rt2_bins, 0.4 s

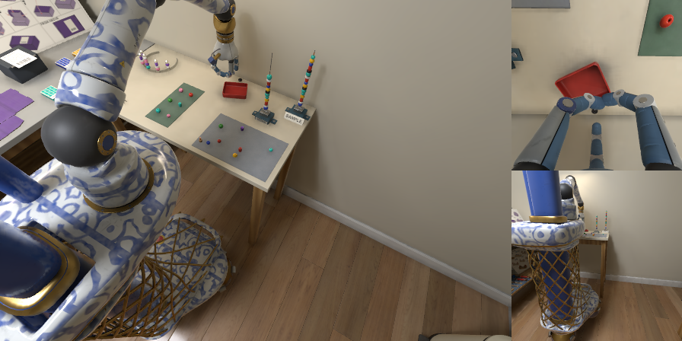R 650 67 858, 0 0 -100, 50 87 0, 43, tips 0 6 136, 9 11 138, -59 34 148. Base. Camera -58 -402 1479, 50 21 -84, 47 -88 6

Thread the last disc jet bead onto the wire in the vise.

0 132 133 126 134 128 107 174 128 129 128 128 128 128 125 130 128 128 128 128
